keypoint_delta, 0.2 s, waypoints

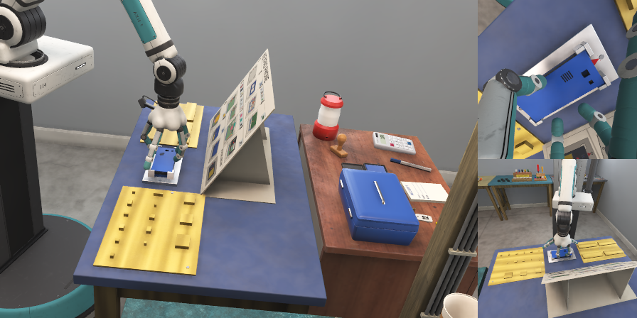R -124 734 1243, 0 100 0, 100 0 -1, 60, tips 0 -36 147, 113 -37 129, 22 31 148, -23 31 148, -113 -37 129. Base. Camera 786, 6 51 86, 99 -12 0

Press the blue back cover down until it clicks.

R500500500508500500490500500t500503499i500500500m497496499r503496499l500500500 B500500500
